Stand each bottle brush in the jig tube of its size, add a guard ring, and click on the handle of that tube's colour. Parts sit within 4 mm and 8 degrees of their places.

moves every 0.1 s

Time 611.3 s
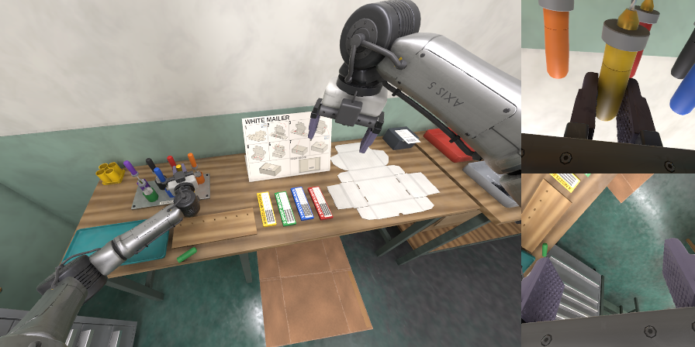C551 R541567325500600500591500458094e579542256 L419644376460502591409500460021e384637272

hold
hold
L500500499500500500506
L502498496
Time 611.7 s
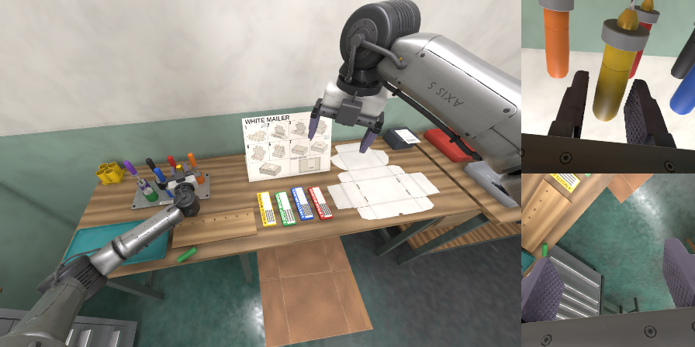C551 R541567325500600500591500458094e579542256 L419644376460502591409500460036e384637272

L503496492
L506495484498500501500
L509495475495500502500e491497493
L509502469487501505500e487493493
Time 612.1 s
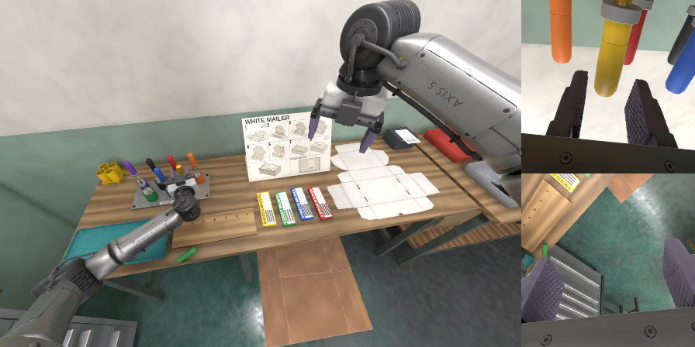C551 R541567325500600500591500458094e579542256 L422642368459504591409497460038e382637270

L506511465479502508500e484491493
L504517461472503511500e483489494
L505521458468505513500e483486495
L505523456466508512500e483484497
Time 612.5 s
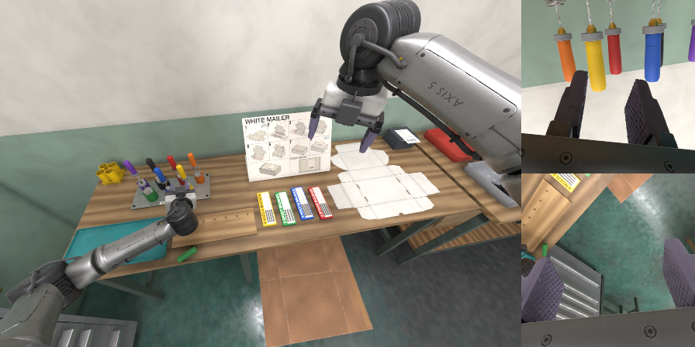C551 R541567325500600500591500458094e579542256 L425648351461533586409469471038e374632267

L505523455466511511500
L505523454466514510500
L505522454466515509500
L506522454467517508500
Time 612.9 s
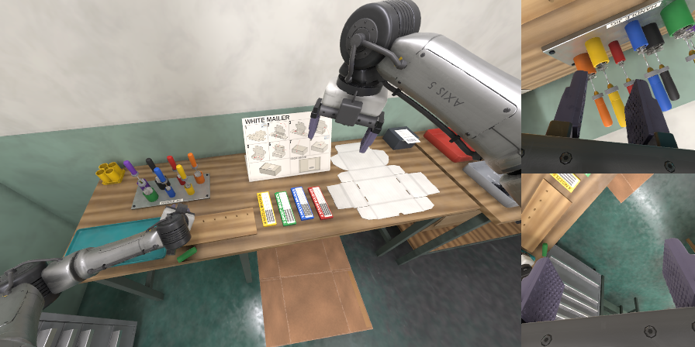C551 R541567325500600500591500458094e579542256 L427658331468567567414450510038e368625266

L506522454468519506500
L506522453468521503500
L506520454470522501500
L505519457473521499500
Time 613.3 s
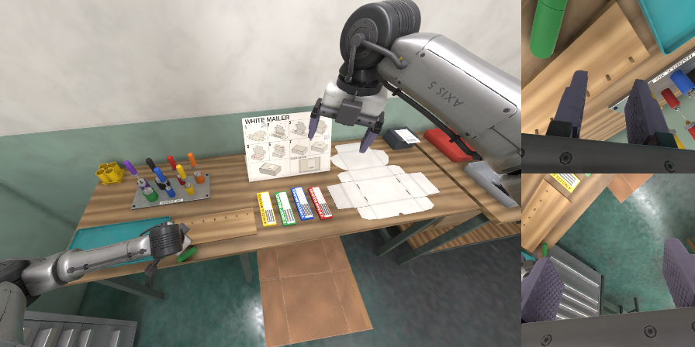C551 R541567325500600500591500458094e579542256 L429667311480590538428460557038e363618265

L505516462477519498500
L503511474484513498500
L502505487492507498500
L501502495
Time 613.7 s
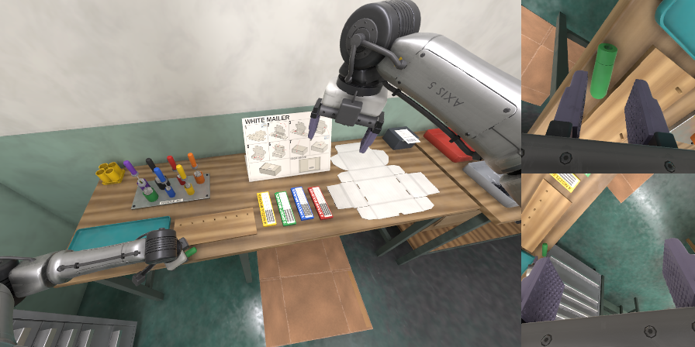C551 R541567325500600500591500458094e579542256 L431672299488598518441478578038e360614265

L500501499499500500500
hold
hold
L503500502
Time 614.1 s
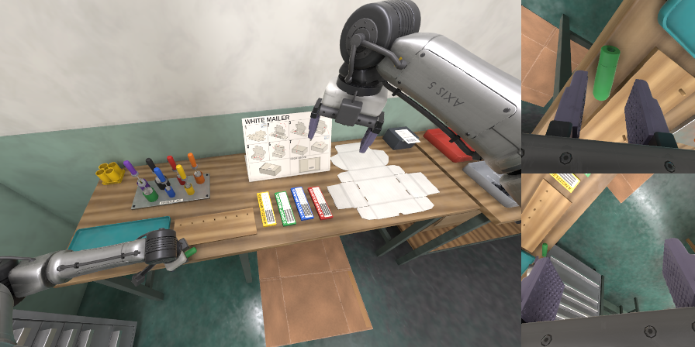C551 R541567325500600500591500458094e579542256 L431672299488598517442479578038e360614265

L507501505
L512505510
L516509514
L514514514
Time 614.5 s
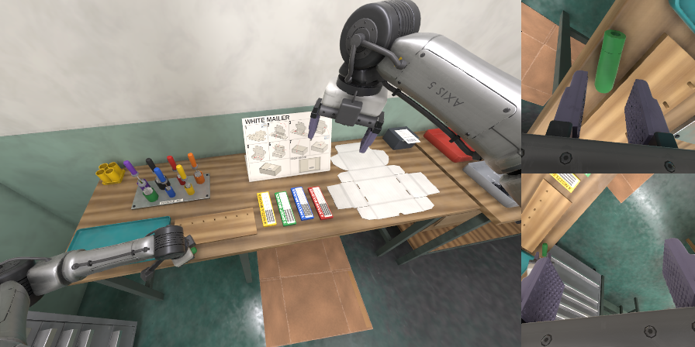C551 R541567325500600500591500458094e579542256 L436674303488598517441479578038e365621266

L509518511
L503519507
L499518504
L498513502
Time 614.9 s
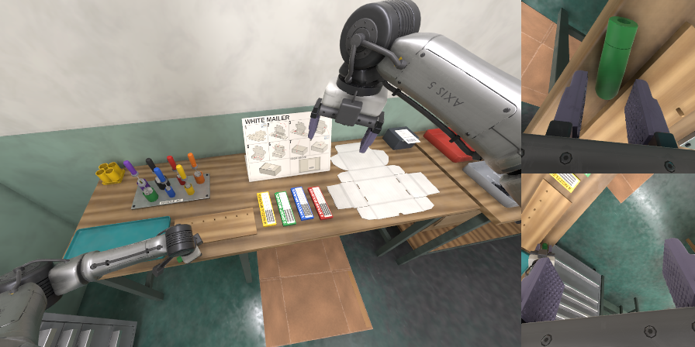C551 R541567325500600500591500458094e579542256 L438682307488598517441479578038e369627266

L499507501500500500468
hold
L500501500
hold
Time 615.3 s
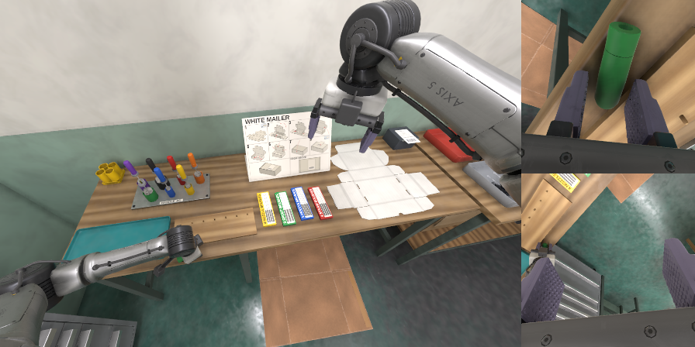C551 R541567325500600500591500458094e579542256 L438684307488598517441479578033e369627265

hold
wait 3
L500500500500500500490
L500500500500500500490
L500499500500500500490
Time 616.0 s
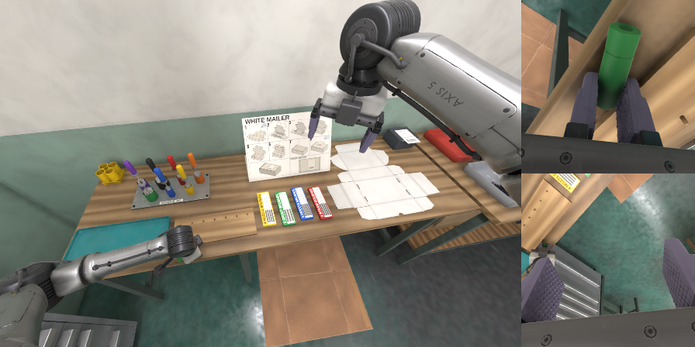C551 R541567325500600500591500458094e579542256 L438684307488598517441479578021e369627265

L500495500
L499488501
L495478504502498501500
L490470510506494502500
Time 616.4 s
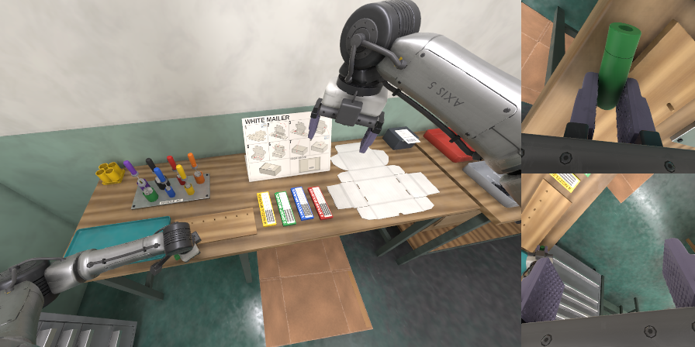C551 R541567325500600500591500458094e579542256 L437679307487598518441478577021e368625266

L479469522515487502500
L468471533523481502500
L461472540528478501500
L459471543531478499500
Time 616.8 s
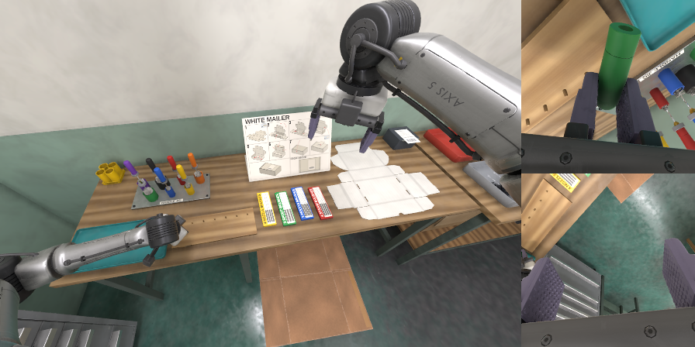C551 R541567325500600500591500458094e579542256 L424666321477587543425456549021e361615266

L458471543533479497500
L458471543534480495500e486476494
L458471542534482492500
L458470542536485490500
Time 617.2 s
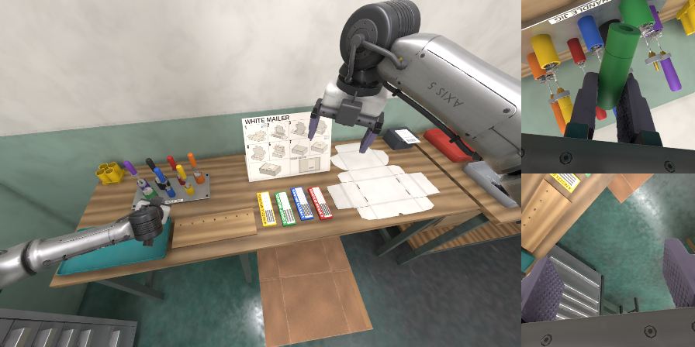C551 R541567326500600500591500458094e579542256 L403651342465556575412453493021e355605263

L458470542536487489500
L459470541536490488500
L460470539536493487500e502519485
L462474536534495488500e506526487
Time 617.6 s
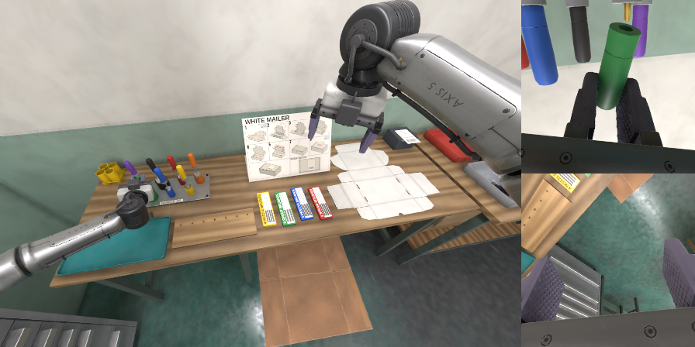C551 R541567325500600500591500458094e579542256 L386638360460518590409483463021e354607257

L470484527527497490500e510528492
L481495518518499493500
L491503509509500497500
L497506502
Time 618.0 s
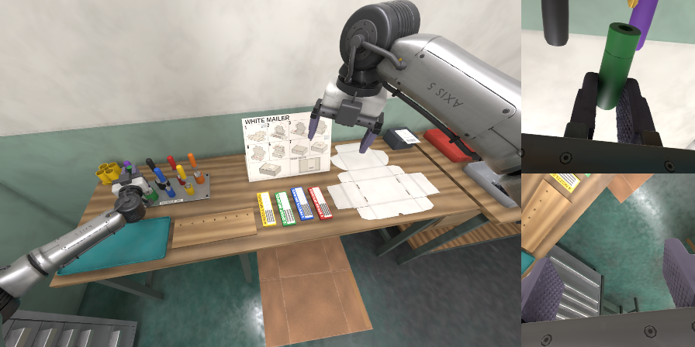C551 R541567325500600500591500458094e579542256 L378636367460500592408500460021e358617255

hold
hold
hold
L500503500500500499500
L501505500
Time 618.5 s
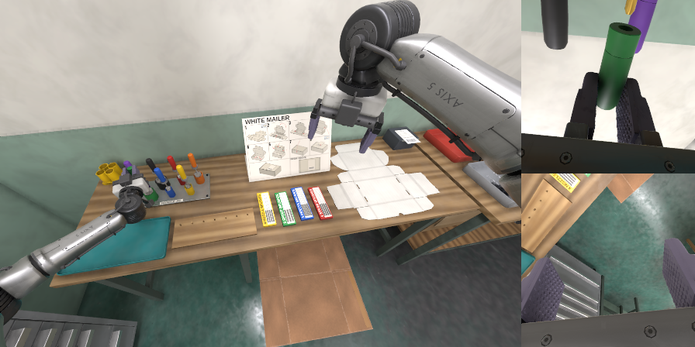C551 R541567325500600500591500458094e579542256 L378637367460500592408500460021e358618255

L501506500
L501507500
L500508500
L500509500
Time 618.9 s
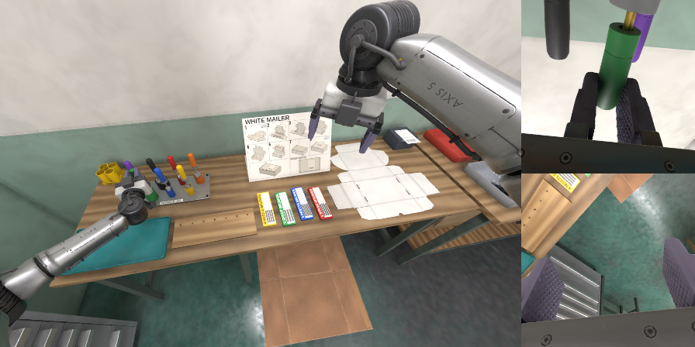C551 R541567325500600500591500458094e579542256 L379640366460500592408501460021e359621254

L500510499
L501511498499500500500
L501511498498500499500
L501513497
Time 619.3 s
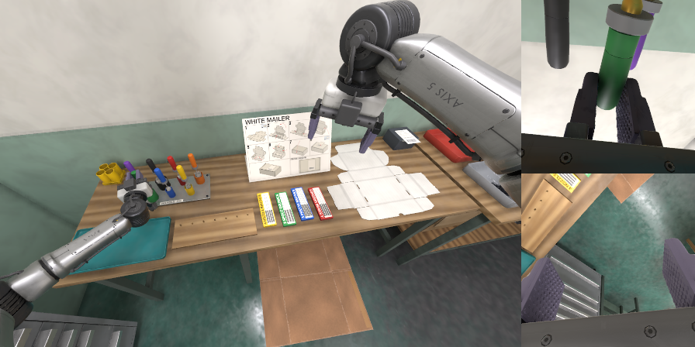C551 R541567326500600500591500458094e579542256 L379642366460500591409500460021e361623254

L501515495497500499500e500501499
L502517494496500499500e499500500
L502517495496500498500
L502516495
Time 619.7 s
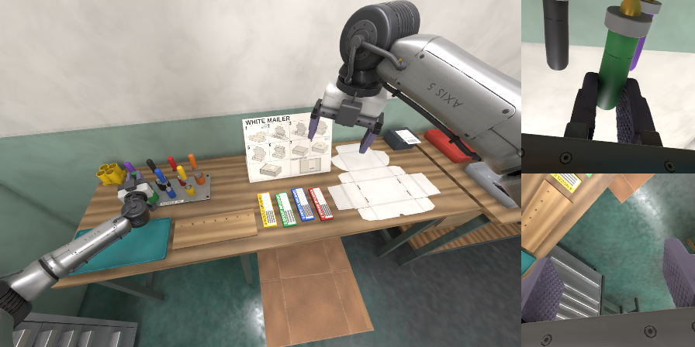C551 R541567326500600500591500458094e579542256 L379643366459500591409500459021e361622254

L501511496497500498500
L501506497498500499500
L501501498499500499500
L500496499
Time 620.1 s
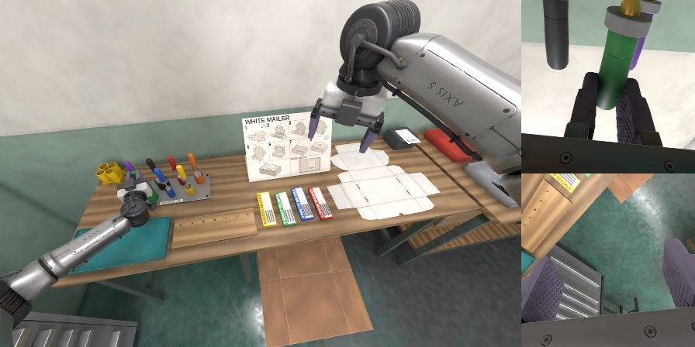C551 R541567325500600500591500458094e579542256 L379642366459499591409500459021e360622254

L500495500
hold
L500499500500500500500
hold
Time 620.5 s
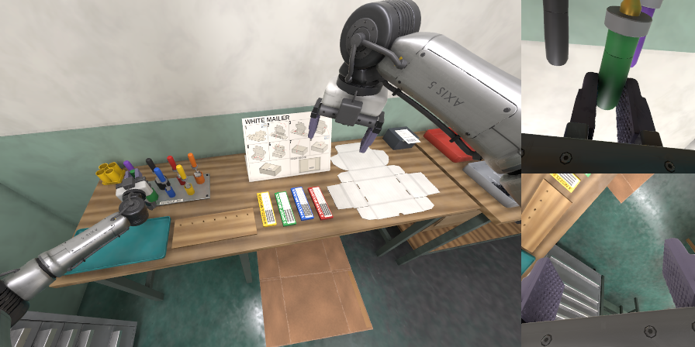C551 R541567325500600500591500458094e579542256 L379641366459500591409500459021e360621254

hold
hold
L500502500
L500503500
L500503500
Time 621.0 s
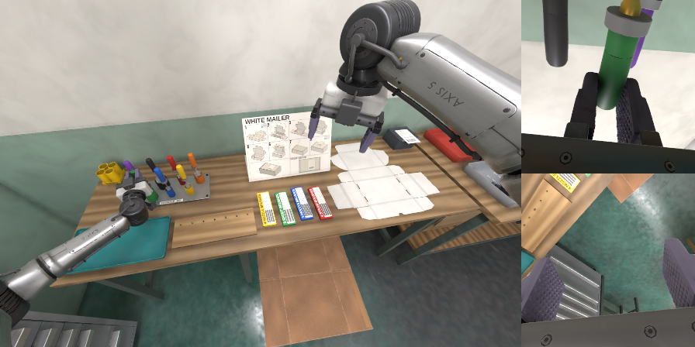C551 R541567325500600500591500458094e579542256 L379641366459500591409500459021e360622254

L500502500500500500511
hold
hold
hold
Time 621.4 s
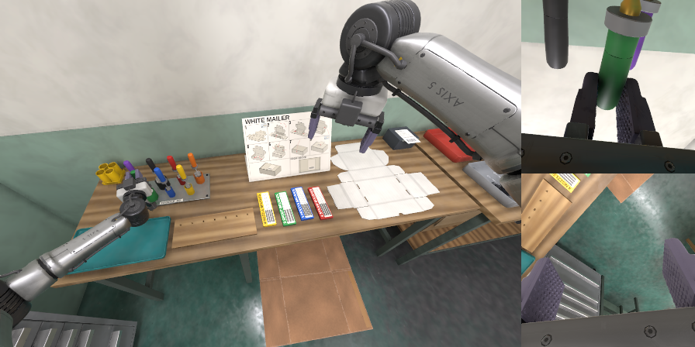C551 R541567325500600500591500458094e579542256 L379642366459500591409500459021e360622254

hold
hold
L501500499500500500506
L502499496
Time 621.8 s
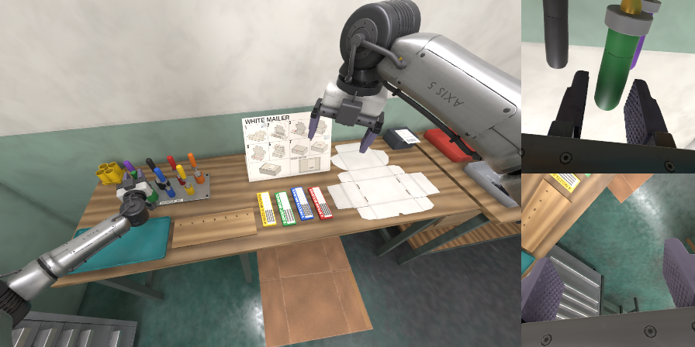C551 R541567325500600500591500458094e579542256 L379642366459500591409500459038e360622254

L504496492
L507492484e492491492
L509487477
L509481472
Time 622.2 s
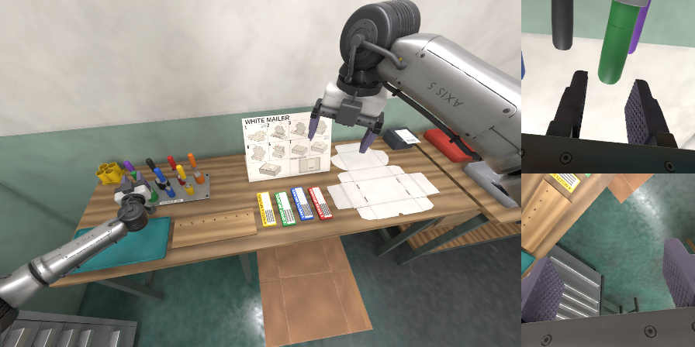C551 R541567325500600500591500458094e579542256 L382639360460501591409500460038e357619251

L508475469500500500540
L508471466500500500540e486483480
L508470466501500500540e488486479
L506478476501500500540e493492484
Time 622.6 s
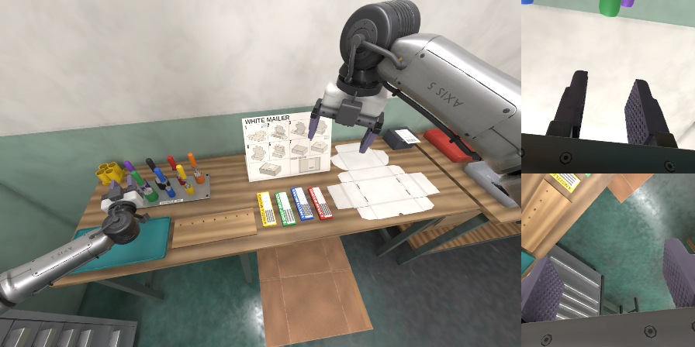C551 R541567325500600500591500458094e579542256 L386627345460501592408501460040e351612242

L503488487500500500540
L501494495500499500540
L500498499501499500536
L500500500
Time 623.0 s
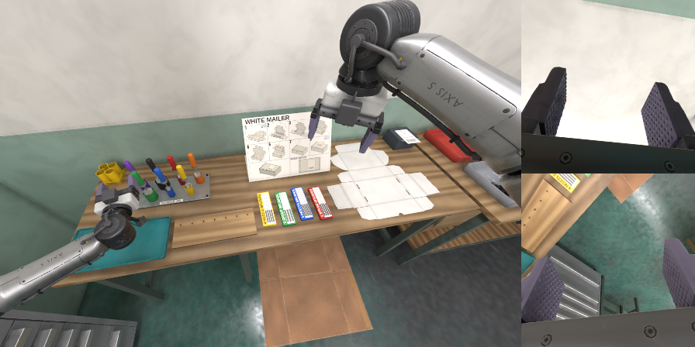C551 R541567325500600500591500458094e579542256 L386623341459500591409501459076e351612240

hold
hold
hold
hold
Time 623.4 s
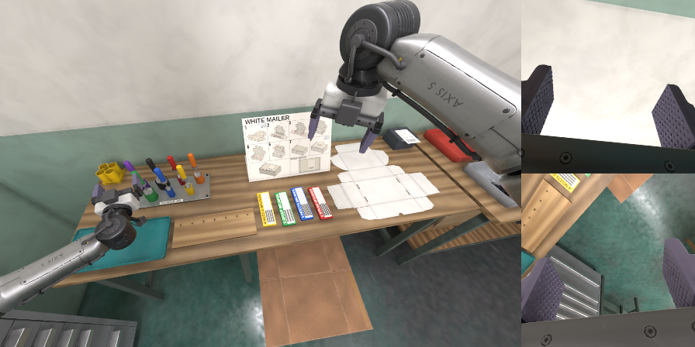C551 R541567325500600500591500458094e579542256 L386624341459500591409501459094e351612239

hold
hold
hold
hold
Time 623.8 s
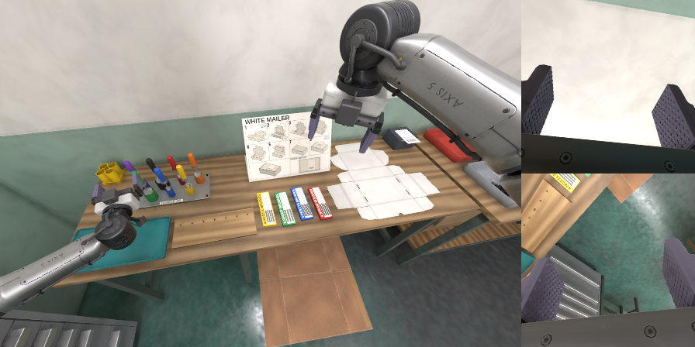C551 R541567325500600500591500458094e579542256 L386624341459500591409501459094e351612239

hold
hold
hold
hold
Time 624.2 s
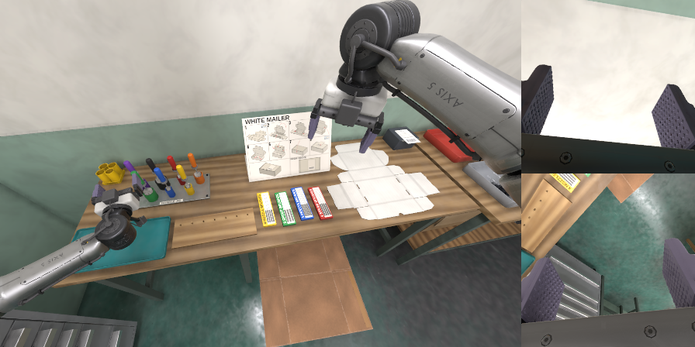C551 R541567325500600500591500458094e579542256 L386624341459500591409501459094e351612239

done
